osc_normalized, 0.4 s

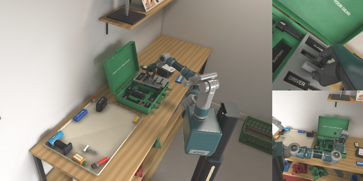R 294 -714 116, -7 6 -100, 90 -43 -9, 8, tips 15 34 124, 24 56 125, 5 57 125, -10 43 56, -22 42 51. Base. Camera 384 950 1284, 1 -78 -62, -100 -7 7

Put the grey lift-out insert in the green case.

[0.016, -0.039, -0.036, 0.000, 0.000, 0.000, 1.00, 0.000, 0.000, 0.000, 0.000, 0.000, 0.000, -0.002, 0.002, 0.007, 0.000, 0.000, 0.000, 0.000, 0.000, 0.000, 0.000, 0.000, 0.000]
